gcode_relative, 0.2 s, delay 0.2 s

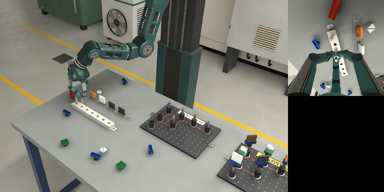R 466 -163 951, 0 0 -100, -70 71 0, 6, tips 0 -11 151, 10 6 152, -10 6 152. Base. Camera 1156 784 1768, -63 -51 -59, -64 77 2

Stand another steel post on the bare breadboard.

G91 G1 X-20.8 Y41.8 Z1.5 A-0.1 B-0.1 C2.2 S17.1
M100 (thumb) 0.0 2.0 -2.0
M100 (index) -2.0 -2.0 -3.0
M100 (middle) 3.0 -1.0 -3.0
